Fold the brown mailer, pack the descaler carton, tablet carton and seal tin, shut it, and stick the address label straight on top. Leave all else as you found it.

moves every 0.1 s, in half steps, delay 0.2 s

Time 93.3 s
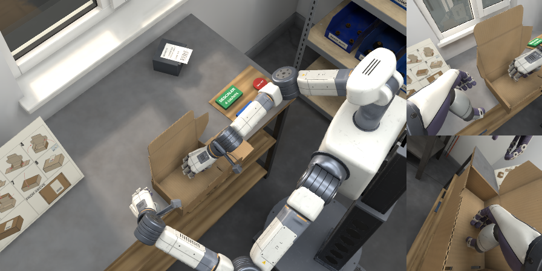C560 R501926461487598516412496453030t515525624i522569625m504570625r488570621l473572609e582879528 L466890415523594526556509418060t515490624i521416625m504416625r488415621l474416611e535877352

R530426492498512502500t496493500m500504500e486456518 L542506511496528524500t500497500i500502500m500501500r500506500l499507499
R540428501498520500500t495496500e486450520 L542506511496528524500t501484497i500508499m500504499r500504500l500507499
R544434509498528496500t496494500i500505500m500504500r500504500l500504500e488448520 L536508510496526524500t500498500i500502500m500503500l500504500
R552450517496532494500t498495500i500504500m500504500e496464520 L536512510496526524500t501489498i500508499m500506499l500502500
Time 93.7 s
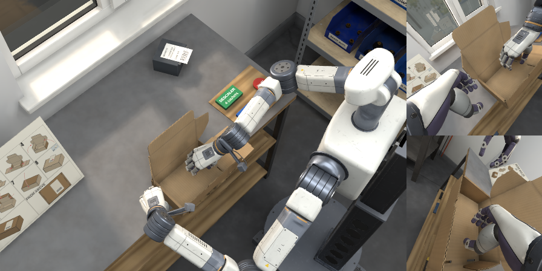C560 R506913460487598515409494460044t518518624i521577625m504577625r488577621l473580609e581874531 L473892417510598520536515408036t515478624i521428625m504426625r488429621l472424609e539881351

R562464523496534490500e502470526 L536510510496528522500t500505501i500499500m500501500
R572480529494534488500e506474530 L536510516496528520500
R574490529492530488500e512488530 L532512522496530518500
R546498521494518492500 L524514530496532516500
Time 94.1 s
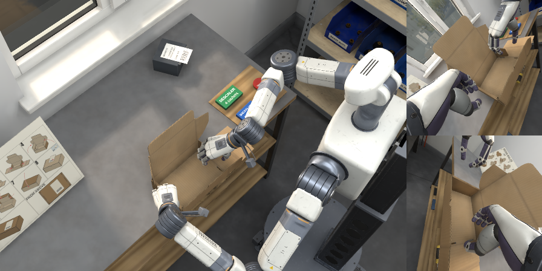C560 R518903463495599514402497483053t515513624i521580625m504581625r488581621l473583609e580865536 L480894419496599516514517402024t516472623i521433625m504431625r488430621l473428609e544885350

R516502508 L517514538496534512500
L513516544496534508500
R500502498 L513516546496534508500
L513514548496536508500
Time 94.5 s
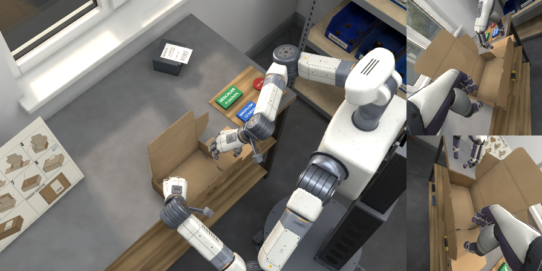C560 R526903467500599510400501494053t515513624i521580625m504581625r488581621l473583609e582864541 L485897426489598515489514402030t515475624i521431625m504430625r488430621l473428609e544886351

L513514548496536508500
L511520548496534508500
L509526546496530506500
L505542538498524504500
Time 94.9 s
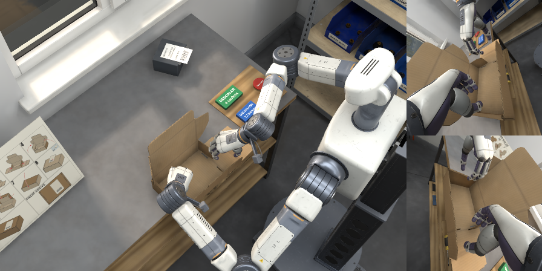C560 R526903466501599511400502494053t515513624i521580625m504581625r488581621l473583609e582864540 L488900436487598515463509408030t515475624i521431625m504430625r488430621l473428609e537884356

R506500498498502500500t500495500i500506500m500505500r500506500l500505500 L502562530498518504500
R538502495486506496500t500494500m500506500l500503500 L496580520
R574502491474510490500r500505500 L492588514
R592502489468514488500l500502500 L494578508
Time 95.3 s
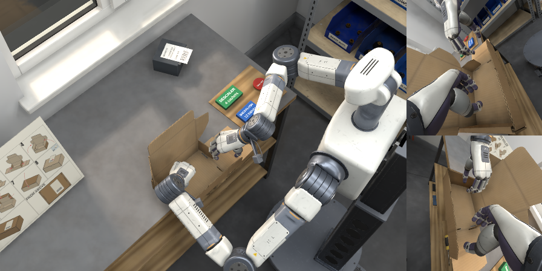C560 R528903466501600509400502495059t515510624i521584625m504584625r488584621l473587609e582864540 L489911444486598515448505415030t515475624i521431625m504430625r488430621l473428609e533887362

R594504487466514488500l500502500 L496562506
R586514487470514490500l500502500e544550525 L496546502
R572528487474516494500e544550519 L498536500
R548550489482518500500e540552507 L500528498
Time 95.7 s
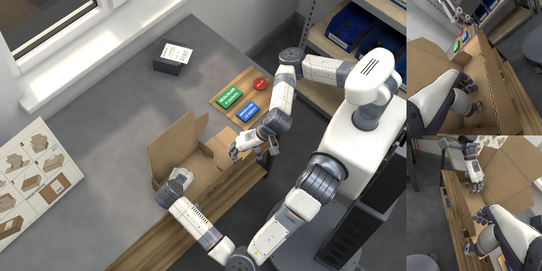C560 R547903462509598485400509503065t515507624i521586625m504587625r488587621l473589609e589874546 L487926446486598515448505415030t515475624i521431625m504430625r488430621l473428609e536893365

R520566494492522504500
R492562508498524508500 Lt502502501i501499500
R472550520502526510500 Lt502496500i500502500m500501500
R458530531502528510500 Lt502491498i500505499m500503499
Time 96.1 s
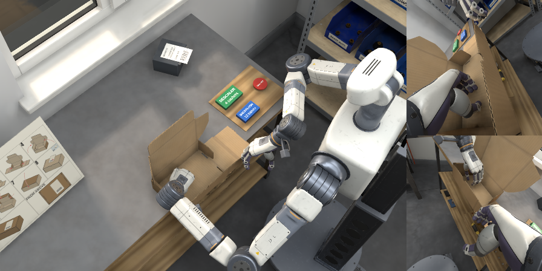C560 R556914460504596473402508517065t515507624i521586625m504587625r488587621l473589609e598885548 L487926445484598515448504415029t514474623i520431625m504430625r488430621l473428609e536894365

R446514535502530508500 Lt503486497i500508499m500504499
R436504529502530506500e486496488
R432502517502528502500t500501500r500499500 Lt502491499
R430500497502526502500 Lt499513504i501496502m500496502
